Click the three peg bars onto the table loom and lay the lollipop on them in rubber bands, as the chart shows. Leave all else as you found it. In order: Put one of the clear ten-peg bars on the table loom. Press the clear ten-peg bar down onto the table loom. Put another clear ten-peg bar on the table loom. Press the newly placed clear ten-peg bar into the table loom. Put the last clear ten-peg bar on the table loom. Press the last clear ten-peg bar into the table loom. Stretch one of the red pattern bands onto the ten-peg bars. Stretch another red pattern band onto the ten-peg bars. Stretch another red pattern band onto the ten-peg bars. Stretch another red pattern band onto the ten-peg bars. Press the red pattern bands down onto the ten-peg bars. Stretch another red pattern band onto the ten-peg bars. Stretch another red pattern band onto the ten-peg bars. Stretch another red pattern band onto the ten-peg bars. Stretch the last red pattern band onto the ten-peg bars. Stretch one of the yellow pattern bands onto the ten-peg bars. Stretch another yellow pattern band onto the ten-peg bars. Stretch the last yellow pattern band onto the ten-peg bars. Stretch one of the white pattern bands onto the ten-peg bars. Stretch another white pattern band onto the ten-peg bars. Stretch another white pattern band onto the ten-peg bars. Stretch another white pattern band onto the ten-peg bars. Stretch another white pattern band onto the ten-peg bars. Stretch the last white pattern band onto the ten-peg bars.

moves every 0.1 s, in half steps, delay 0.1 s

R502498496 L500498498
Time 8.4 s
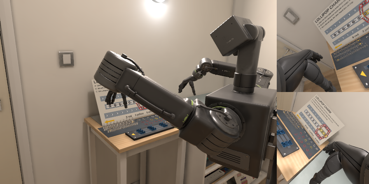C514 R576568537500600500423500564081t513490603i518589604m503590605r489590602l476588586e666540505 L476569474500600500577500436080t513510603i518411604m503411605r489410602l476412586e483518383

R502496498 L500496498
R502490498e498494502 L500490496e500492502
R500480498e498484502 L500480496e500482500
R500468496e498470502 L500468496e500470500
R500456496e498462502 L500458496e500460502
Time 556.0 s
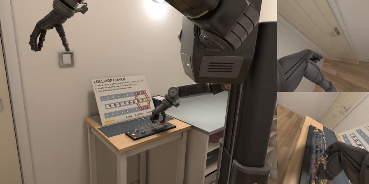C514 R529609510500600497400500492012t513522590i514557591m505537562r492534555l482533550e614539486 L429503411500600500600500492080t513510603i518411604m503411605r489410602l476412586e487451342

hold
hold
Rt502500501
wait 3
Ri499502501
R502506500t502500500
R502496500e502502494
R502482500i499502501e506496494
R502464500t502499500e510490494
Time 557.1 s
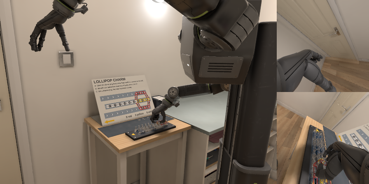C514 R529609510501600497400500492013t514522591i514557592m505537562r492534555l482533550e614539487 L429503412500600500600500492080t513510603i518411604m503411605r489410602l476412586e487451342

R502452498
R502456498t499500500i500499499
R502468498
hold
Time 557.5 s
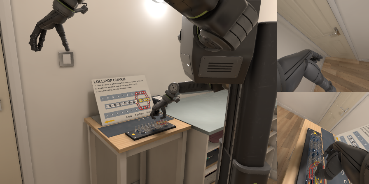C514 R529602510500600497400500492014t515521591i514558592m505537562r492534555l482533550e616537486 L429503412500600500600500492080t513510603i518411604m503411605r489410602l476412586e487451342

hold
hold
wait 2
Ri500500501
Rt500496505i499505507
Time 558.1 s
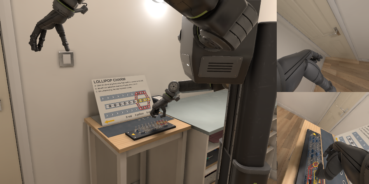C514 R529600510500600497400500492013t515521591i514558592m505537562r492534555l482533550e617537486 L429503412500600500600500492080t513510603i518411604m503411605r489410602l476412586e487451342

Rt500488512i498516513
Rt501478513i499526511
Rt499473508i500524505
Rt499481502i501514500
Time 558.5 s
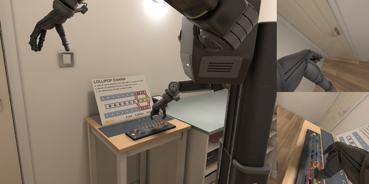C514 R529601510500600497400500492039t515506603i512578605m505537562r492534555l482533550e617537486 L429503412500600500600500492080t513510603i518411604m503411605r489410602l476412586e487451342

Rt498489499
Rt499495499i500503500
Rt499497499
Rt500506501i500494501
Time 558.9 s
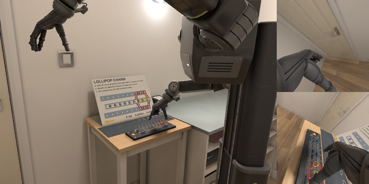C514 R529601510500600497400500492059t513491604i513588604m505537562r492534555l482533550e617537486 L429503412500600500600500492080t513510603i518411604m503411605r489410602l476412586e487451342

Rt500513501i500488501
Rt500513501i500488501
Ri500492499
Rt500504499i500491499
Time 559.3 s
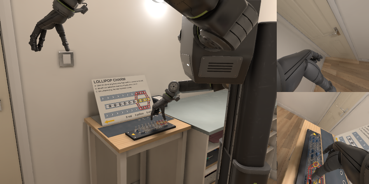C514 R529601510500600497400500492042t513502606i513576606m505537562r492534555l482533550e617537486 L429503412500600500600500492080t513510603i518411604m503411605r489410602l476412586e487451342

Rt500503499i500489500
Rt500509499i500488500
Rt500511500i500488500
Rt500510500i500495500
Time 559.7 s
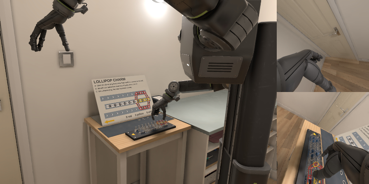C514 R529601510500600497400500492029t513508605i513564605m505537562r492534555l482533550e617537486 L429503412500600500600500492080t513510603i518411604m503411605r489410602l476412586e487451342

Rt500510500i500495500
Rt499500500
Rt500504499i501491498m500500499r500500499l500500498
Rt500503500i500499500m500500501r499500500l501500500
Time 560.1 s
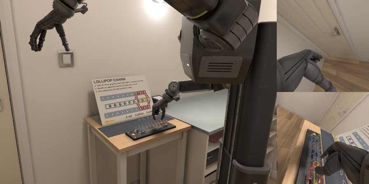C514 R529601510500600497400500492018t513517605i513558605m505537562r492534555l482533550e617537486 L429503412500600500600500492080t513510603i518411604m503411605r489410602l476412586e487451342

Rt500503500i500499500m500500501
Rt500506499i500496499m500500499r500500499l500500499
Rt499502500i499502500m500500499r500500501l500500501
Rm499500500l500500501
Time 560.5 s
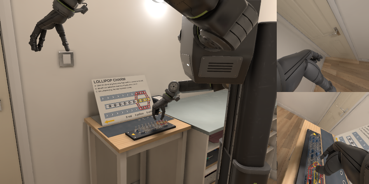C514 R529601510500600497400500492011t513521604i513553604m505537562r491534555l482533549e617537486 L429503412500600500600500492080t513510603i518411604m503411605r489410602l476412586e487451342

Ri499504501m500500501r500500501l500500501
hold
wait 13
R502504498502500500500
R502510498504500500500
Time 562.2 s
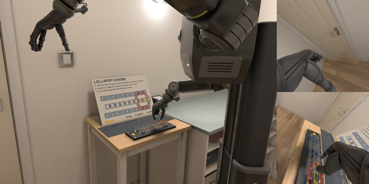C514 R529601510500600497400500492013t512521605i512557605m505536562r492534556l482533550e617537486 L429503412500600500600500492080t513510603i518411604m503411605r489410602l476412586e487451342

R502514496506500500500
R502514496
hold
R502504500502500502500
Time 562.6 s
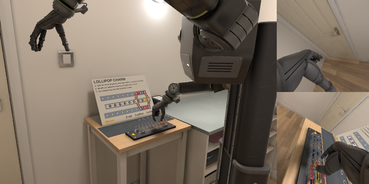C514 R529603510500600499400500492013t512521605i512557605m505536562r492534556l482533550e616537485 L429503412500600500600500492080t513510603i518411604m503411605r489410602l476412586e487451342

hold
R502500500
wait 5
R502502500500500498500
R500506500500500494500
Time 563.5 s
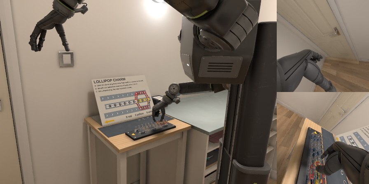C514 R529603510500600500400500492013t512521605i512557605m505536562r492534556l482533550e616538484 L429503412500600500600500492080t513510603i518411604m503411605r489410602l476412586e487451342

R500510498500500492500
R500512498500500492500
R500510498502500492500
R502508498e496502512
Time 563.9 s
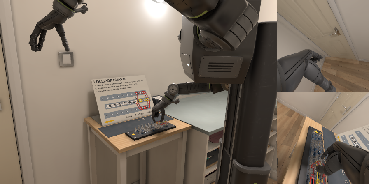C514 R529605510503600500400503492013t512521605i512557605m505536562r492534556l482533550e615539485 L429503412500600500600500492080t513510603i518411604m503411605r489410602l476412586e487451342

hold
R502500500500500498500
hold
hold
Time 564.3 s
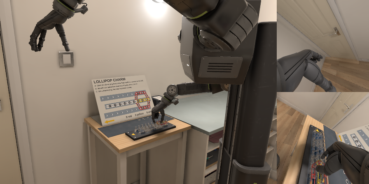C514 R529606510506600501401506492013t512521605i512557605m505536562r492534556l482533550e615539486 L429503412500600500600500492080t513510603i518411604m503411605r489410602l476412586e487451342

R500500498
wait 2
R502500500
R502502500
R502504500
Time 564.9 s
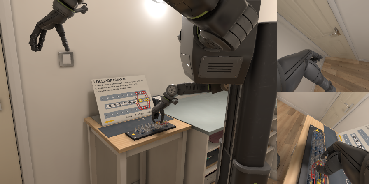C514 R529606510506600500401506492013t512521605i512557605m505536562r492534556l482533550e614539486 L429503412500600500600500492080t513510603i518411604m503411605r489410602l476412586e487451342

R502506498
hold
Rt501501500
hold
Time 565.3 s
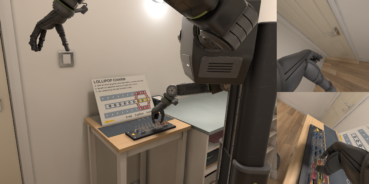C514 R529607510506600500401506492013t512521604i512557605m505536562r492534556l482533550e614539486 L429503412500600500600500492080t513510603i518411604m503411605r489410602l476412586e487451342

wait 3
Rt501500500
hold
hold
Rt501503500i501497500
Rt501505499i501495499m500500499r500500499l501500499
Rm500500497r500500497l501500498
Rt500505499i500496499
Rm500500497l500500498
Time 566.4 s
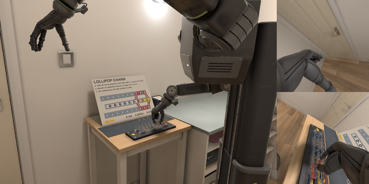C514 R529607510506600500401506492007t513526604i513553605m505537561r492534554l482533549e614539486 L429503412500600500600500492080t513510603i518411604m503411605r489410602l476412586e487451342

Rt500502500m500500498r500500498l500500498
Rm500500498
Ri500498500r500501498l500501499
Rt500501500l500501499
Rt500502500
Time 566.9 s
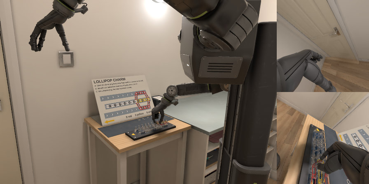C514 R529607510506600500401506492004t513528604i513551604m506537558r492534552l482533547e614539486 L429503412500600500600500492080t513510603i518411604m503411605r489410602l476412586e487451342

Ri500498500
Rt500502500
hold
Rt500502500i500498500
Rt500501500
Ri500499500m500500501r500500501l500500501
hold
Rm500500502r500500502
Rl501499501
Rm500500502
Rl501499501
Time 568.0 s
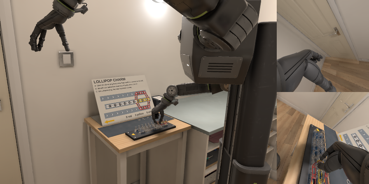C514 R529607510506600500401506492001t513529604i513550605m506536560r492535553l482533548e614539486 L429503412500600500600500492080t513510603i518411604m503411605r489410602l476412586e487451342

Rr500499501l500500501
hold
Rt500500501
Rt500499500
Rt500501500
Rm500500501
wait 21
Rr500500501
Rt500499500i500501500l500500501
Rt500497500i500503500m500500501
Rt500496500i500504500r500500501
hold
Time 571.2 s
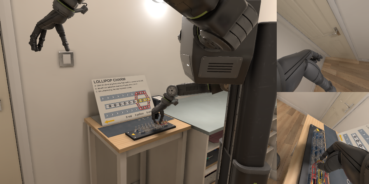C514 R529607510506600500401506492003t512528604i513551605m506536562r492534555l482533550e614539486 L429503412500600500600500492080t513510603i518411604m503411605r489410602l476412586e487451342

Ri499504501
hold
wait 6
R502496500i500501499
hold
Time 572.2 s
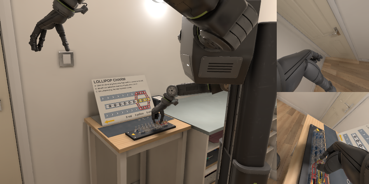C514 R529607510506600500401506492007t512526604i513554606m506536562r492534555l482533550e614539486 L429503412500600500600500492080t513510603i518411604m503411605r489410602l476412586e487451342

R502494498i500501499
R502494498i500500501
R502492498i500499501
hold
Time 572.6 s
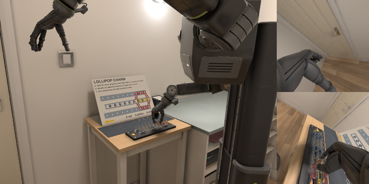C514 R529606510506600500401506492008t512525604i513555605m506536562r492534555l482533550e614539486 L429503412500600500600500492080t513510603i518411604m503411605r489410602l476412586e487451342

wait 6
Rt500497500i500503500
hold
hold
hold
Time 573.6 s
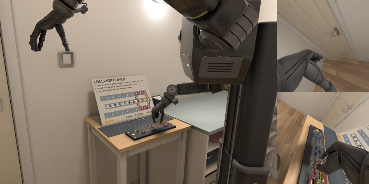C514 R529606510506600500401506492010t512524604i513555606m506536562r492534555l482533550e615539487 L429503412500600500600500492080t513510603i518411604m503411605r489410602l476412586e487451342

hold
hold
Ri500501499
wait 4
R500502500i499501501
R500506500
R500508500
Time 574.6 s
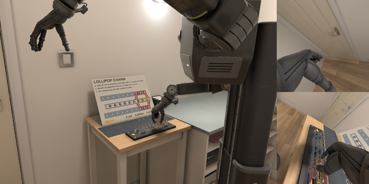C514 R529606510506600500401506492012t512523604i512557605m506536562r492534555l482533550e615539487 L429503412500600500600500492080t513510603i518411604m503411605r489410602l476412586e487451342

R502508498i500499500
hold
R502502498
hold
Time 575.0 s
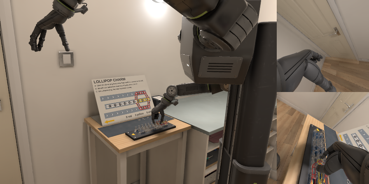C514 R529607510506600500401506492012t512522604i512557605m506536562r492534555l482533550e614539487 L429503412500600500600500492080t513510603i518411604m503411605r489410602l476412586e487451342

hold
Rt501499500
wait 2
Rt501501500i501498500
Rt501505499i501494499m500500499r500500499l500500499
Rm500500498r500500498l500500498
Rm500500497r500500497
Rl501500498
Rt500502500m500500498l501501498
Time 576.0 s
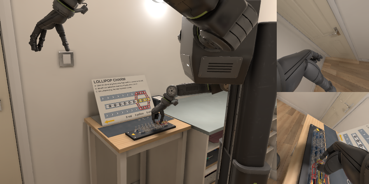C514 R529607510506600500401506492006t513526604i513552605m506536560r492534553l482533548e614540487 L429503412500600500600500492080t513510603i518411604m503411605r489410602l476412586e487451342

Ri500498500m500500498r500501498
hold
Rt500502500i500498500
Rt500502500i500497500
Ri500497499
Rt500502500
Rt500499500i500501500
Rm499500502r500500502l500499501
Rl500499502
Rm500500503r500500502
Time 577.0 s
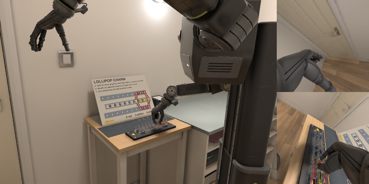C514 R529607510506600500401506492004t513527604i513551605m505536558r492534552l482534547e614540487 L429503412500600500600500492080t513510603i518411604m503411605r489410602l476412586e487451342

Rr500500502l500500502
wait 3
R502498500i500499500
R502496500t500501500
hold
R502494498
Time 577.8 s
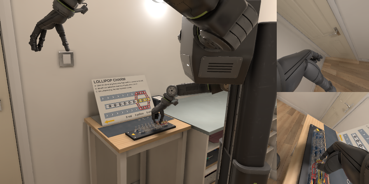C514 R529607510506600500401506492003t513528604i513551605m506536561r492534554l482533549e614539487 L429503412500600500600500492080t513510603i518411604m503411605r489410602l476412586e487451342

hold
Rt500499500
Ri500501500
hold
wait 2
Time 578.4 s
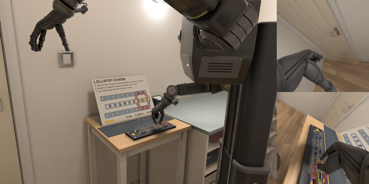C514 R529606510506600500401506492004t513527604i513551605m506536561r492534554l482533549e614539487 L429503412500600500600500492080t513510603i518411604m503411605r489410602l476412586e487451342

hold
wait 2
Rt500501500i500499500
hold
hold
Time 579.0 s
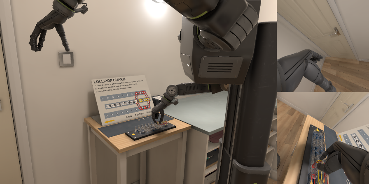C514 R529606510506600500401506492003t513528604i513550605m506536561r492534554l482533549e614539487 L429503412500600500600500492080t513510603i518411604m503411605r489410602l476412586e487451342

hold
R502498500
Rt500499500i500501500
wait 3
R502496498
hold
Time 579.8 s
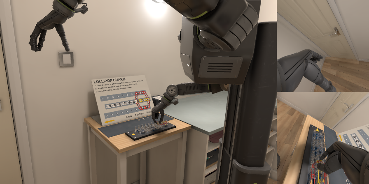C514 R529606510506600500401506492004t513527604i513551605m506536561r492534554l482533549e614539487 L429503412500600500600500492080t513510603i518411604m503411605r489410602l476412586e487451342

R502496500
R500496500t500501500
R500496500i500499500
hold
